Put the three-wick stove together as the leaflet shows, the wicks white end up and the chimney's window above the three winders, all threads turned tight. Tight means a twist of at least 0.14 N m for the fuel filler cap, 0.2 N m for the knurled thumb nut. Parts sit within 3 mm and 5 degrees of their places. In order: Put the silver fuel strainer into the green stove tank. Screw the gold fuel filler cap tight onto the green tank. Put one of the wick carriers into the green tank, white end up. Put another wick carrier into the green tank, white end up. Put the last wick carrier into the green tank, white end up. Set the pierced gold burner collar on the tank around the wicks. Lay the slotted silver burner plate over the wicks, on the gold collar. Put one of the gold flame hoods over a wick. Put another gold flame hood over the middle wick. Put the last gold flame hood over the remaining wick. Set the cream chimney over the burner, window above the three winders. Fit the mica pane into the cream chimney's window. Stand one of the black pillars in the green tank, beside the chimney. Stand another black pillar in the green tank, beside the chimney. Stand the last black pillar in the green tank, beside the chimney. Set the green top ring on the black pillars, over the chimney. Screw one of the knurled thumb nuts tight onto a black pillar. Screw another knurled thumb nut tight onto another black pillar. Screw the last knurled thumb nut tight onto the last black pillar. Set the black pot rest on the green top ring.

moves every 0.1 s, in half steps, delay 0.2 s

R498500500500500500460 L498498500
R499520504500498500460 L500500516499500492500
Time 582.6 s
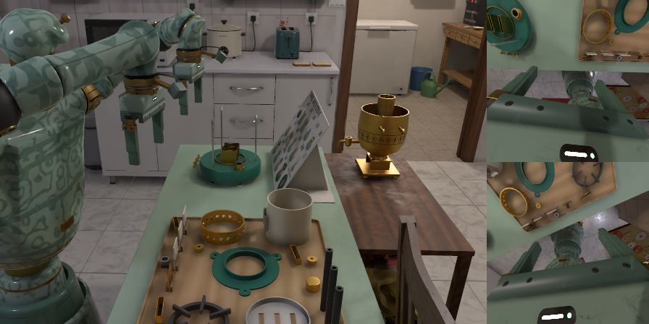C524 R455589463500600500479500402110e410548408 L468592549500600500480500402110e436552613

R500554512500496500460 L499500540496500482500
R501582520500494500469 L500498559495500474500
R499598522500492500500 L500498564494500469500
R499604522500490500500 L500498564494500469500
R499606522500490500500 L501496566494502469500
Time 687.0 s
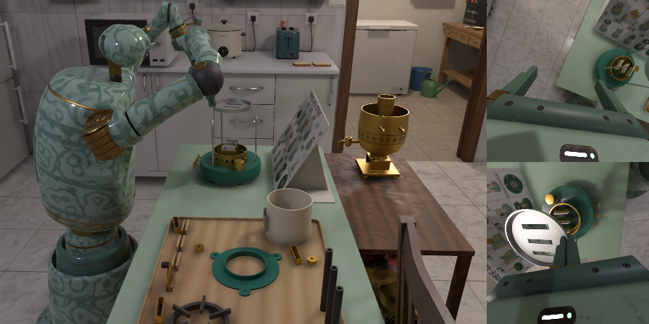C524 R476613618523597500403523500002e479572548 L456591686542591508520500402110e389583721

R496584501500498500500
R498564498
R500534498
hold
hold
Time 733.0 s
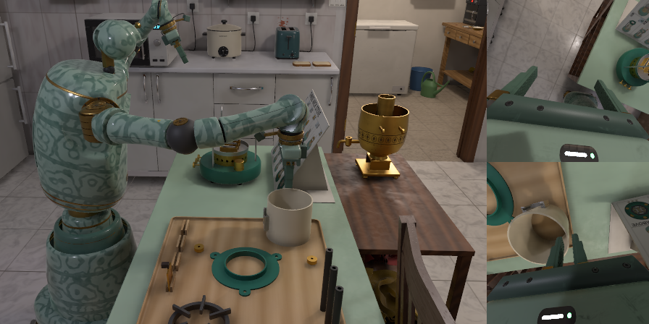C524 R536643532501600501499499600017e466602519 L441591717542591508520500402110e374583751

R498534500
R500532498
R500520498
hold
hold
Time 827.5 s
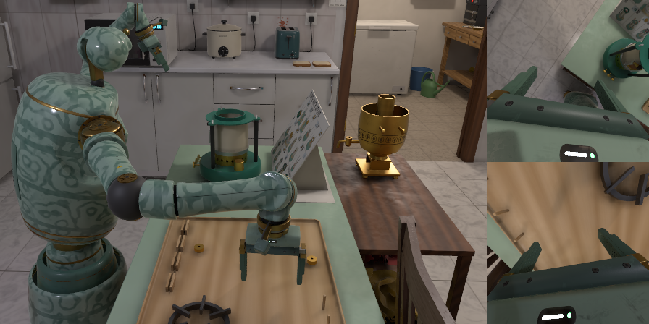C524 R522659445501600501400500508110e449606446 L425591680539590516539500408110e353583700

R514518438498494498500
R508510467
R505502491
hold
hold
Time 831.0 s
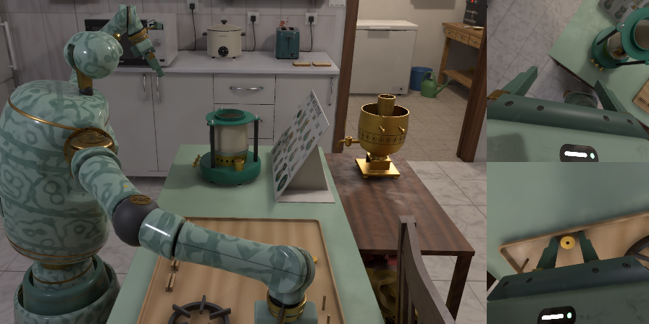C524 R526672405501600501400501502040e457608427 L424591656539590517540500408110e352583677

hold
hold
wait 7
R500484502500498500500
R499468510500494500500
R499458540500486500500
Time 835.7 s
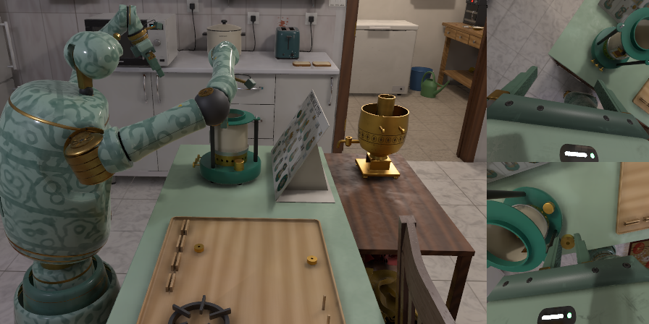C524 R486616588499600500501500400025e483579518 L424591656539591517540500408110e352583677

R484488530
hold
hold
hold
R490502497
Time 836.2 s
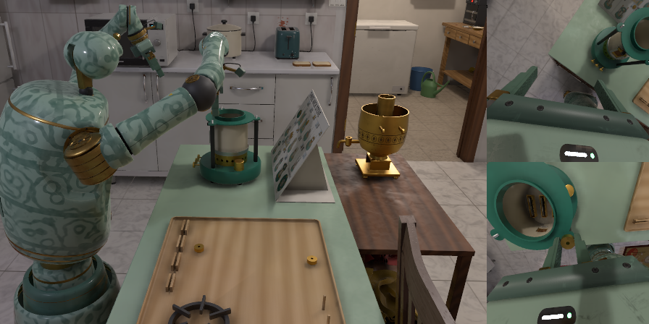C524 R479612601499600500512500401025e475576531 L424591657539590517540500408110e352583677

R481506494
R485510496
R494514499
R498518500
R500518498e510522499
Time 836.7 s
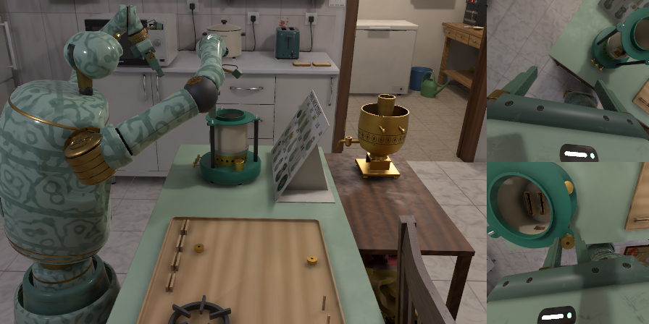C524 R477614601500600501512501401025e476577530 L424591656539590517540500408110e352583677

R500514498e508518499
R498512498
hold
hold
hold
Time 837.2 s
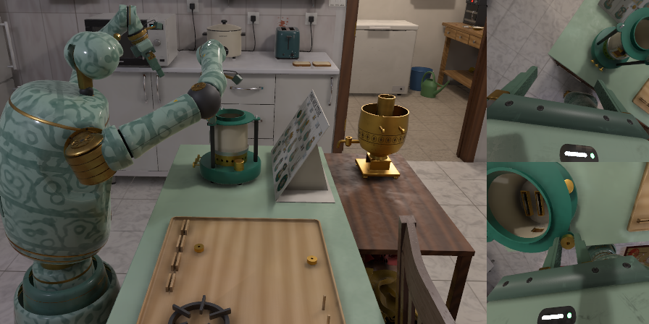C524 R477618601499600501512501401025e478581530 L424591657539591517540500408110e352583677

R500504498500544500500
R500504498500590500500
R500504498500606500500
R500502500500608500500e503518508
R500502500500608500500
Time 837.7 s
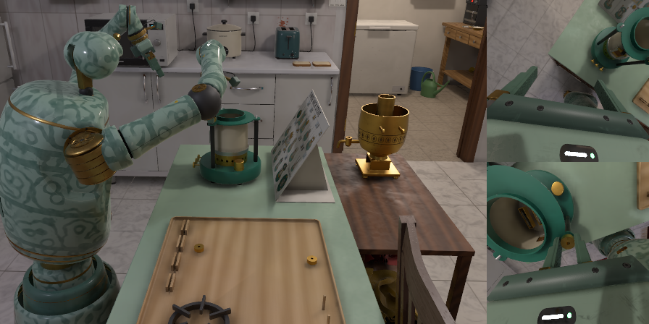C524 R477618601499600501470500405025e478582530 L424591657539590517540500408110e352583677

R500502500500608500500
R500502500500610500500
R500502500500608500500
R500502500500608500500
R500502500500610500500e500504502
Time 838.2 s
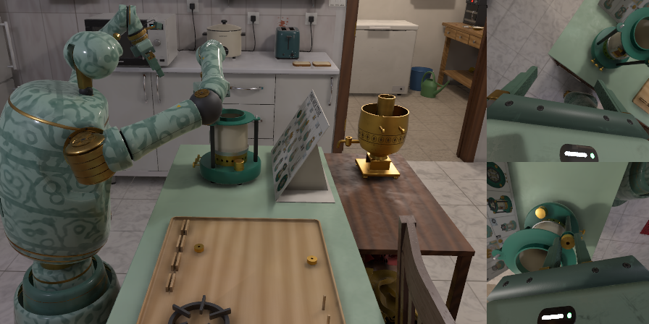C524 R477618601500600500406500466025e479585531 L424591656539590517540500408110e352583677

R500502500500610500500e500496498
R500502500500608500500
R500502500500606500500e500502502
R500502500500608500500
R500502500500608500500e500502502
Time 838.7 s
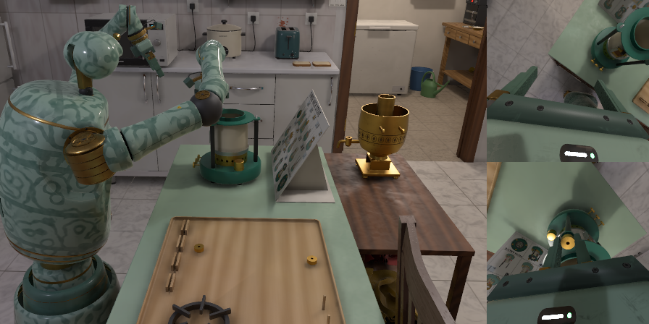C524 R477618601500600500428500569025e479586532 L424591656539590517540500408110e352583677

R500502500500608500500e500498500
R500502500500608500500
R500502500500608500500e501504496
R500502498500608500500e501498496
R500502498500608500500
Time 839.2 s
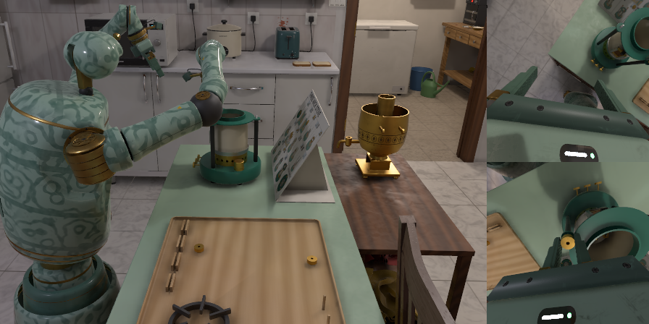C524 R477618601500600500521500598025e479587532 L424591656539590517540500408110e352583677

R500502498500608500500e501500496
R500502500500608500500
R500502498500606500500e500500502
R500502498500608500500
R500502498500608500500
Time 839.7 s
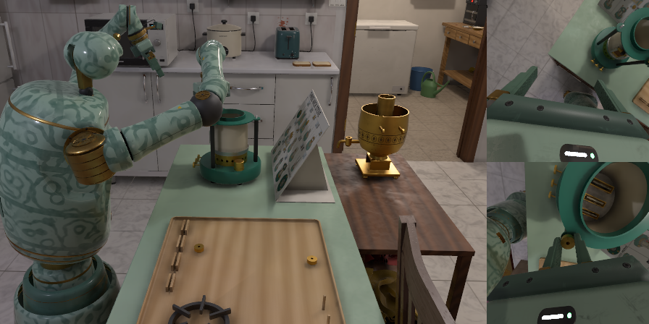C524 R477618601499600500594500534025e479587532 L424591656539590517540500408110e352583677

R500502498500606500500
R500502498500600500500
R500502498500592500500e501530510
R500500498500568500500
R498500500500532500500
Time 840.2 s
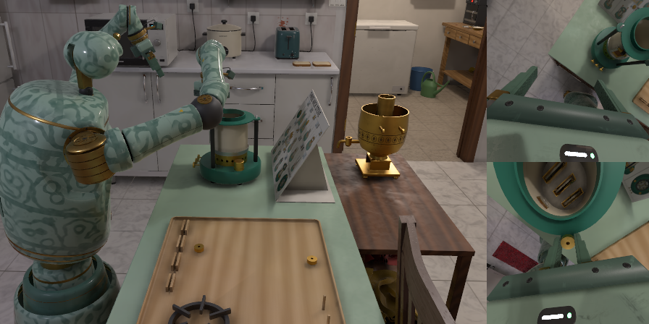C524 R477619601500600500581501441025e479589533 L424591657539590517540500408110e352583677

hold
hold
hold
R500502498500500500510
hold
hold
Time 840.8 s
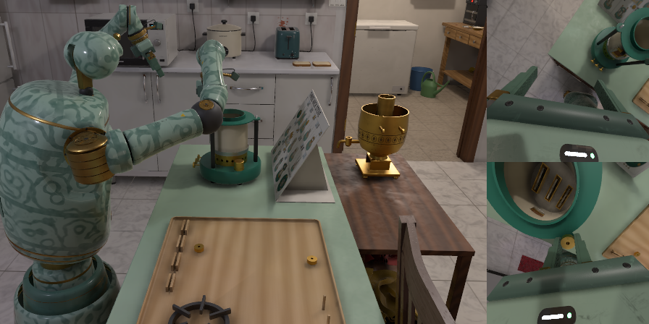C524 R477619601500600500565500424025e479593534 L424591656539590517540500408110e352583677

hold
R498498500500476500500
R498498500500434500500e501476490
R500498498500406500500e502466482
R500498498500398500500
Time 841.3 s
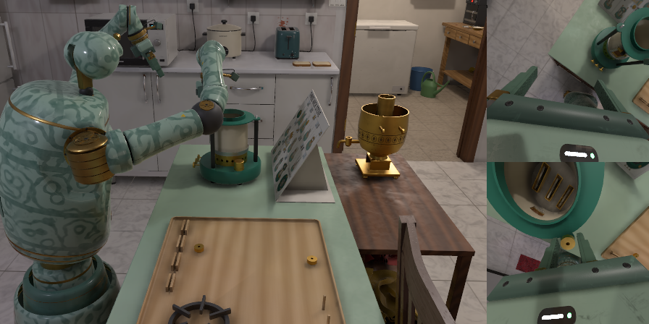C524 R477619601500600500571500429035e479593534 L424591656539590517540500408110e352583677

R500498498500398500500
R500498500500398502500
R498498500500396502500
R498498498502398500500
R500498498502398500500
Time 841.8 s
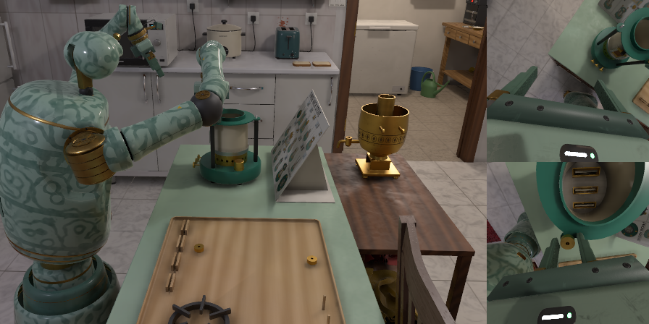C524 R477619601499600500599501515035e479586532 L424591656539590517540500408110e352583677

R500498500500396500500
R500498500500396498500
R498498498500398500500
R498498498500398500500
R500498500502396500500
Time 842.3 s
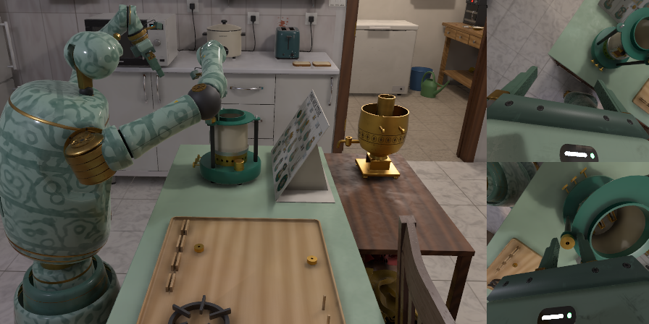C524 R477619601499600500542500591035e478581530 L424591657539591517540500408110e352583677

R500500500502396500500e500496500
R500498498500398500500
R500498498500396500500
R498498498500396500500
R500500498500396500500
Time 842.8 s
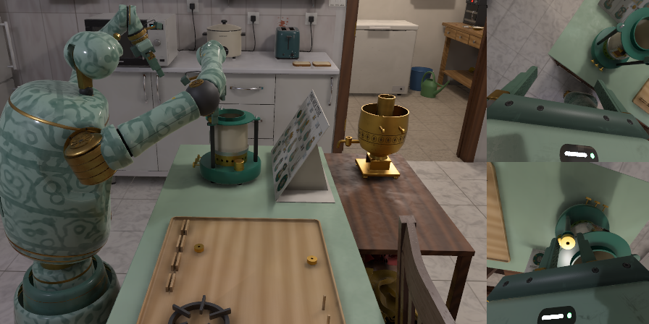C524 R477619601499600500448499586035e477578530 L424591656539591517540500408110e352583677

R500498500502398500500
R500498500502398500500
R498498500500398500500
R498498498500396500500
R500498498500396500500
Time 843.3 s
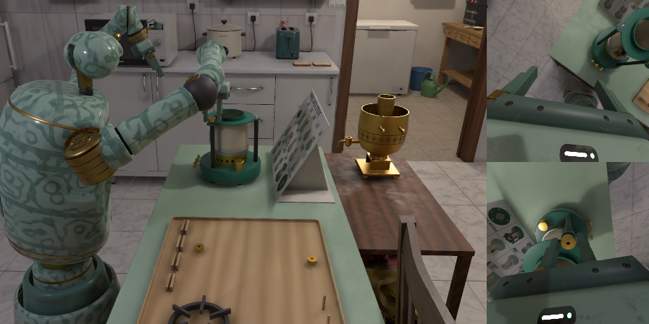C524 R477619601499600500400499505035e476575529 L424591656539590517540500408110e352583677

R500500498500398500500
R500498500500396500500e500502502
R498498500500396500500
R498500500500396500500
R500500498500420500500
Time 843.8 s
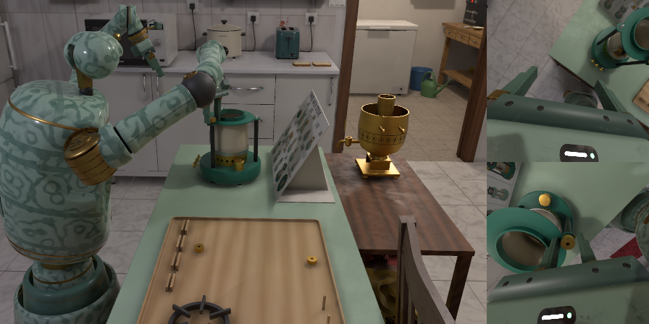C524 R477618601500600500440500420035e475573529 L424591656539590517540500408110e352583677

R500498498500462500500
hold
R500498500500500500500
hold
hold
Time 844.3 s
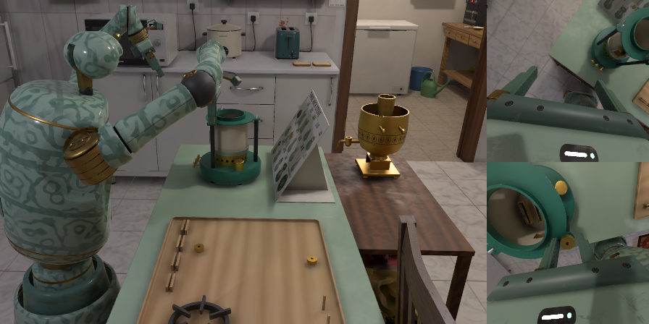C524 R477618601500600500493500400035e475572529 L424591656539590517540500408110e352583677

R498500498500500500465
hold
hold
hold
R500498498500524500500
R500498498500566500500
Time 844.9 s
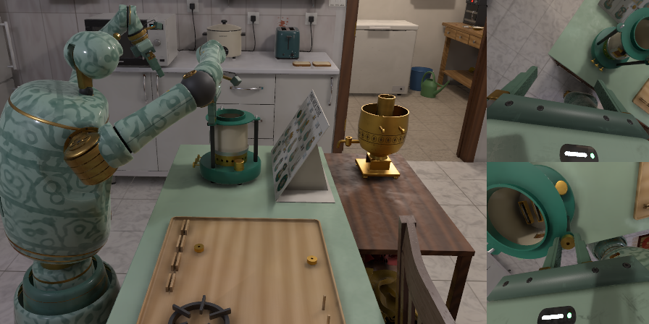C524 R477619601500600500493500400025e475572529 L424591657539590517540500408110e352583677

R500498498500594500500
R500498498500604500500
R500498500500604500500
R500498500500604500500
R500498500500604500500
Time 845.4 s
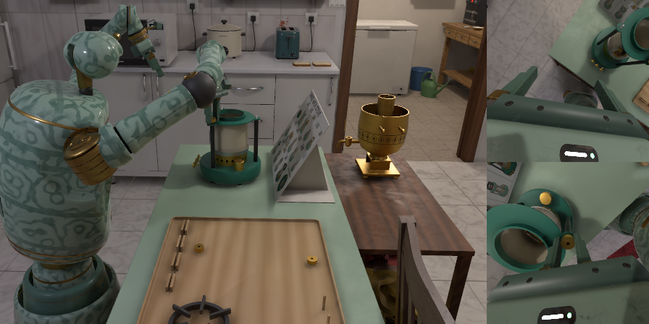C524 R477619601499600500429500430025e475573529 L424591657539590517540500408110e352583677

R500498500500604500500
R500498500500604500500
R500498500500604500500e506512501
R500498500500604500500
R500498500500604500500
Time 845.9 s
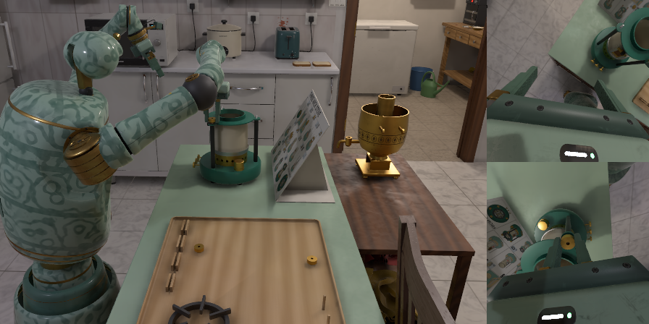C524 R477619601499600500402499520025e476575529 L424591656539590517540500408110e352583677

R500498500500604500500
R500498500500604500500
R500498500500604500500
R500498500500604500500e506520501
R500498500500604500500
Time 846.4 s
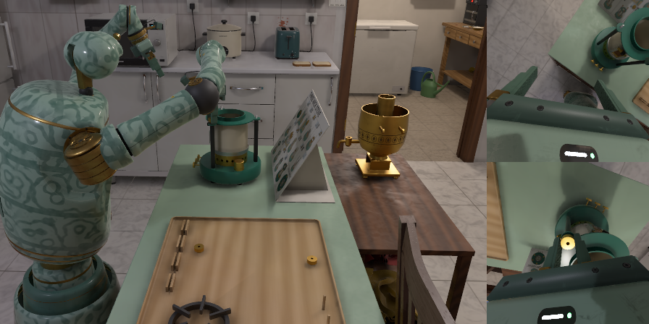C524 R477619601499600500463499593025e477577529 L424591656539590517540500408110e352583677

R500498500500604500500
R500498500500604500500
R500500498500604500500
R500500498500602500500
R500500498500604500500
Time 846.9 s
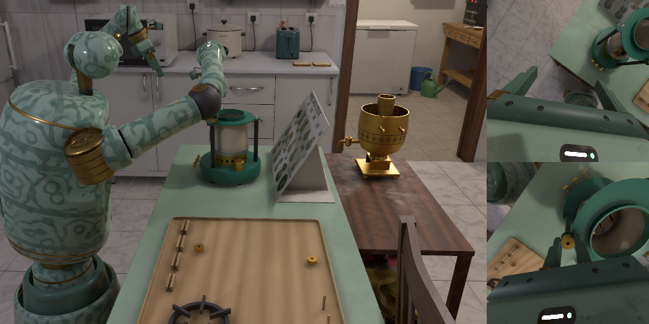C524 R477619601499600501557500582025e478582530 L424591657539590517540500408110e352583677

R500500498500604500500
R500500498500604500500
R500500498500604500500
R500500498500604500500e503522506
R500500498500598500500
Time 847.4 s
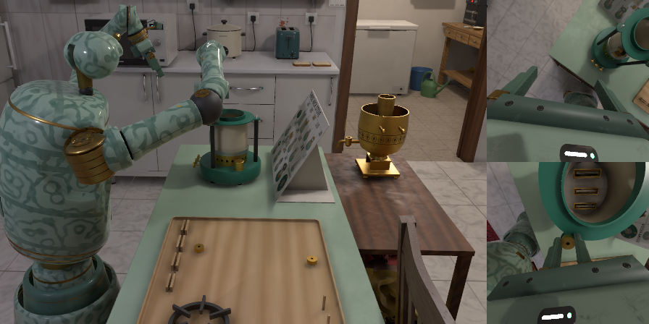C524 R477619601500600501600500498025e479585531 L424591657539591517540500408110e352583677

R500498498500588500500e501528508
R500498498500578500500
R498498500500550502500
R498498500502518502500
hold
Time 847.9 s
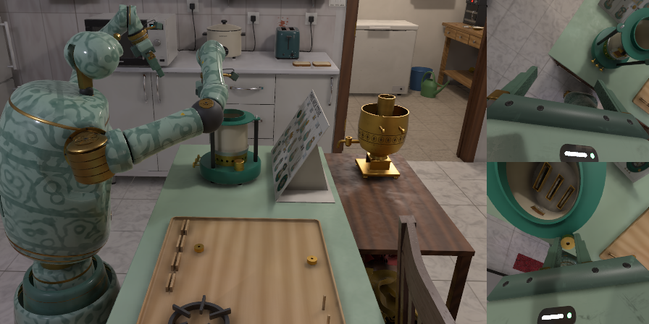C524 R477619601500600500566500425025e479592534 L424591657539591517540500408110e352583677

hold
R498500500500500500510
hold
hold
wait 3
R500498498502494500500
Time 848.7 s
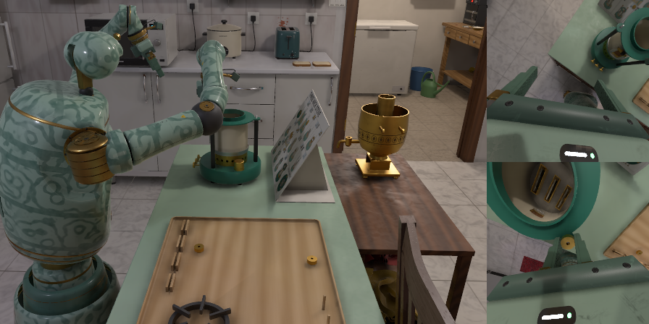C524 R477619601500600500563500422025e479594535 L424591656539590517540500408110e352583677

R500498498500460500500
R500498498500420500500e502468486
R498498500500400500500
R498498498500398500500
R500498498500398500500
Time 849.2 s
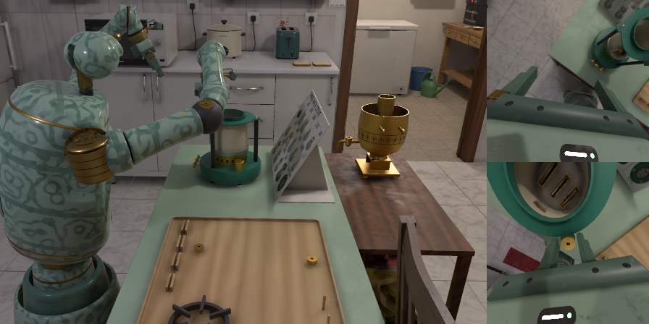C524 R477619601500600500584501446035e479591533 L424591657539591517540500408110e352583677

R500498498500396500500
R500498500500396500500
R498498500500398500500
R498498498500398500500
R500498498500396500500
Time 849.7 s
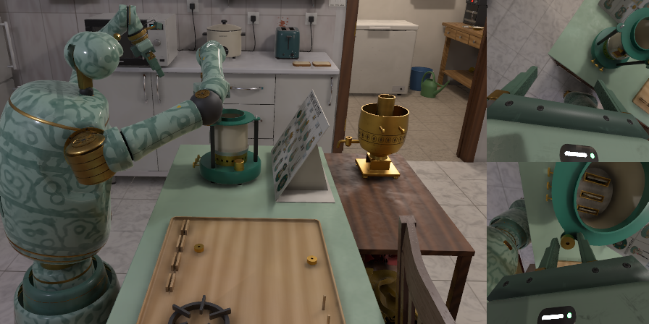C524 R477619601499600500595500530035e479585531 L424591656539590517540500408110e352583677

R500498498500396500500
R500498500500398500500
R500500500502396500500
R498498500502396500500
R498498498500396500500e498492496
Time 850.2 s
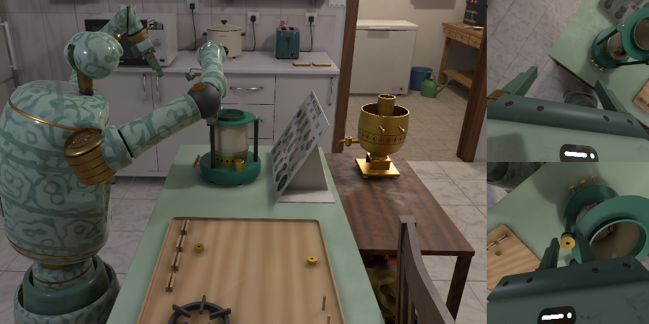C524 R477619601499600500519500598035e478580530 L424591656539590517540500408110e352583677

R500498498500396500500
R500500498500398500500
R500498500500398500500
R500498500500396500500
R498498500500396500500
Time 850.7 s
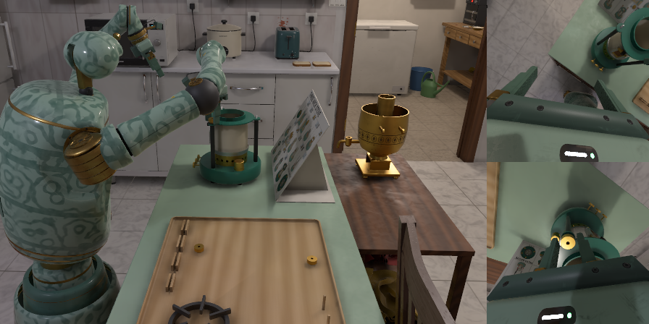C524 R477619601499600500429499570035e477577529 L424591656539590517540500408110e352583677

R498500498500398500500
R500500498502396500500
R500498498502398500500e502498498
R500498500500396500500
R500498500500396500500
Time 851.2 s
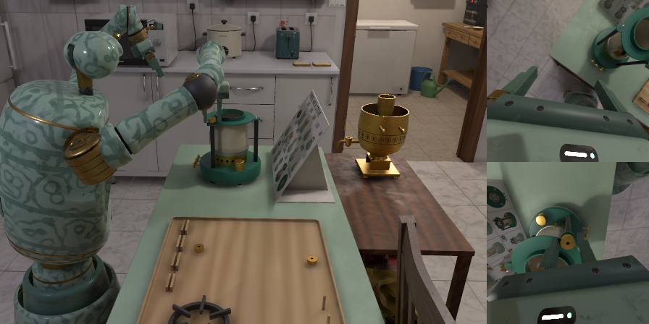C524 R477619601500600500401500489035e476574529 L424591657539590517540500408110e352583677

R498498500500396500500
R498500498500396500500
R500498498500400500500
R500498498500436500500
hold
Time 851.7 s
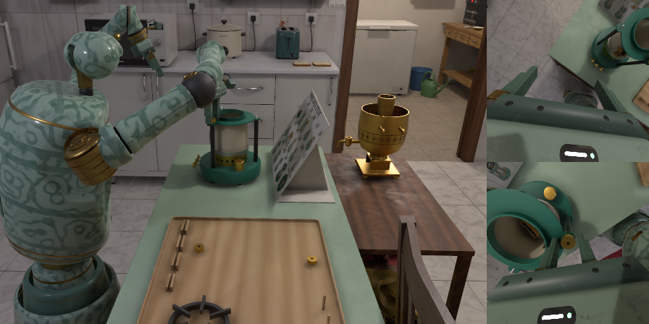C524 R477619601500600500463500407035e475573529 L424591656539590517540500408110e352583677

hold
R500500500500500500500
hold
hold
R498498498500500500466
hold
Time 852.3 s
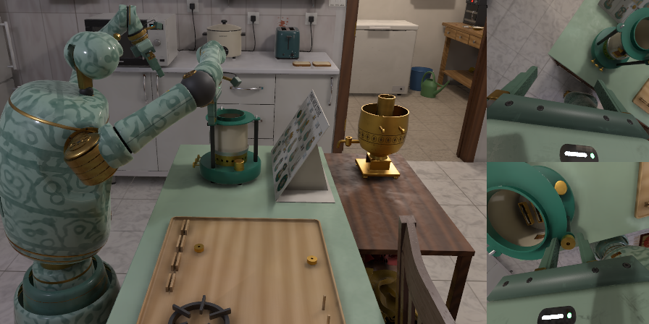C524 R477619601500600501491500400035e475572529 L424591656539591517540500408110e352583677

hold
hold
R500498500500506500500
R500498500500542500500
R500498500500584500500
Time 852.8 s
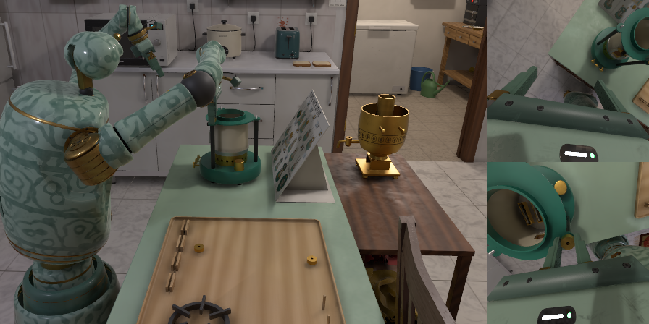C524 R477619601500600500490500400025e475572528 L424591656539590517540500408110e352583677

R500498500500604500500e506512499
R500498500500608500500
R500498500500608500500
R500498500500610500500
R500498500500608500500
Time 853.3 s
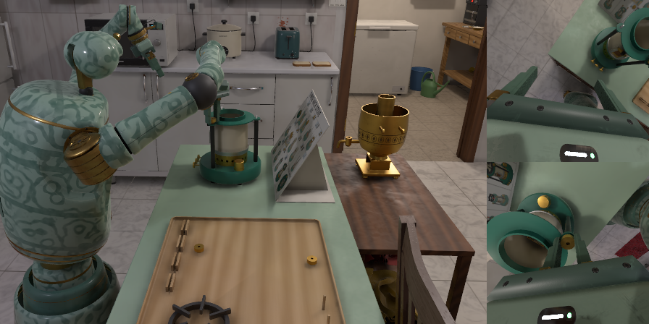C524 R477619601500600500427500432025e475574529 L424591656539590517540500408110e352583677

R500498500500608500500
R500498500500608500500
R500498500500608500500
R500498500500608500500
R500498500500610500500e504514503
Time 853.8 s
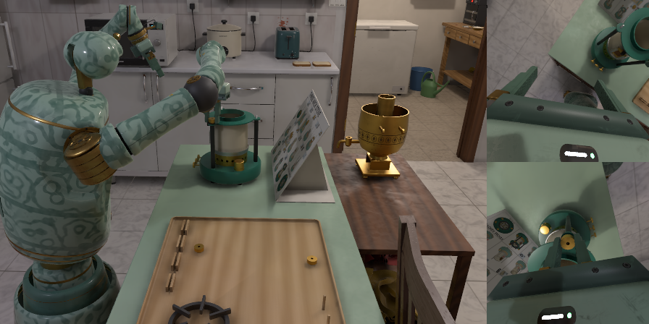C524 R477619601499600500404499527025e476576529 L424591656539590517540500408110e352583677

R500498500500610500500
R500498500500608500500
R500498500500608500500
R500498500500610500500
R500498500500610500500e505520505
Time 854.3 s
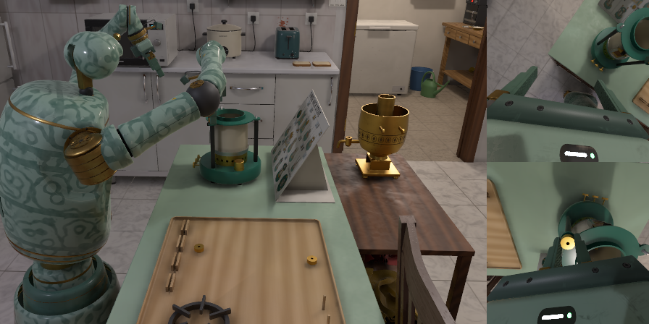C524 R477619601499600500484500599025e477579530 L424591656539590517540500408110e352583677

R500498500500608500500
R500498500500608500500
R500498500500608500500
R500498500500608500500
R500498500500608500500
